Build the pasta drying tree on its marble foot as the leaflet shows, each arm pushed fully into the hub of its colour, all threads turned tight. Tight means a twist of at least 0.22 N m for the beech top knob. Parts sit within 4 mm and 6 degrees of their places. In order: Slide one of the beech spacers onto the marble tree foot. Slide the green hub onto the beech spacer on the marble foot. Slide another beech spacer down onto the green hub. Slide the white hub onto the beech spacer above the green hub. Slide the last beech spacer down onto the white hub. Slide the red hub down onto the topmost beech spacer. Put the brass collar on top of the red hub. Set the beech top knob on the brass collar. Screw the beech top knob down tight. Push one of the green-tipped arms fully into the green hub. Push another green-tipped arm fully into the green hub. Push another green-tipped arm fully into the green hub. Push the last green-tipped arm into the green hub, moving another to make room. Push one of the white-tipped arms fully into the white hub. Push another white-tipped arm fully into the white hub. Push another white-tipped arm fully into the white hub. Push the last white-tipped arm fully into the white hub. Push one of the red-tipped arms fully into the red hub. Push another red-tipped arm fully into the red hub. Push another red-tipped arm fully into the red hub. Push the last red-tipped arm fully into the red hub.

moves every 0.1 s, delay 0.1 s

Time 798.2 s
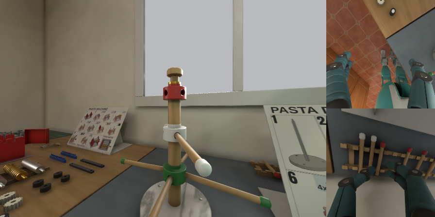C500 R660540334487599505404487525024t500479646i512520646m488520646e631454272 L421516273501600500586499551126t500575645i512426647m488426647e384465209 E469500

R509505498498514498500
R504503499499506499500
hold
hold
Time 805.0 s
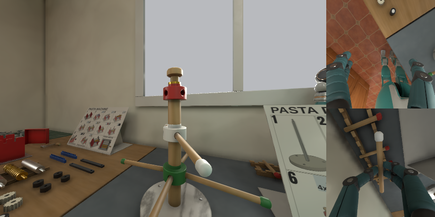C500 R628530344486599505442496419008t500487645i512512646m488512646e635459267 L421516273501600500586500551126t500575645i512426647m488426647e384465209 E469500

R445483515505466500500
R445483514505467501500
R445483513505468501500
R444483512504468500500
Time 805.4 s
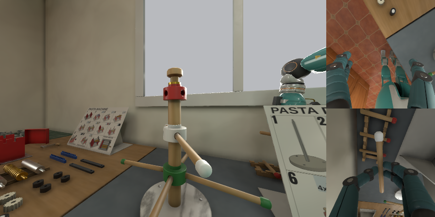C500 R604522350484599505490503401008t500487645i512512646m488512646e631458274 L421517274501600500586500551126t500575645i512426647m488426647e384465209 E469500

R445484511504469500500
R443485510504469500500
R443486509504469500500
R443486507504469500500
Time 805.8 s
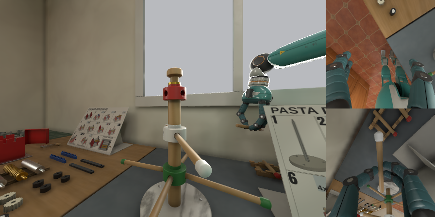C500 R579515355483598503538509408008t500487645i512512646m488512646e624456286 L421517273501600500586500551126t500575645i512426647m488426647e384465209 E469500

R443487505503469500500
R442487504503468500500e468491529
R442488502502468500500
R442488500502468501500t500506498i500495498m500494498
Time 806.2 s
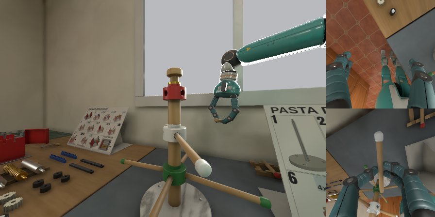C500 R553509357483599499577513437008t500487645i512512646m488512646e612453299 L421517274501600500586500551126t500575645i512426647m488426647e384465209 E469500

R442490498502468501500
R442491495501467501500
R442491493500467501500
R442493490500466501500
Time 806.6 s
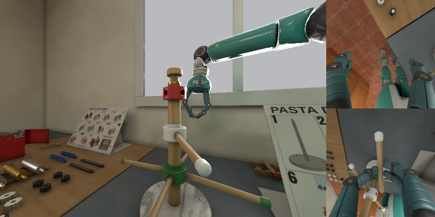C500 R527505356484598492597514482008t500487645i512512646m488512646e594451310 L421516273501600500586500551126t500575645i512426647m488426647e384465209 E469500

R442494487499465502500e450498515
R444495483498465503500e448498512
R445496480497464503500e447500508
R447499476496463504500e447504505
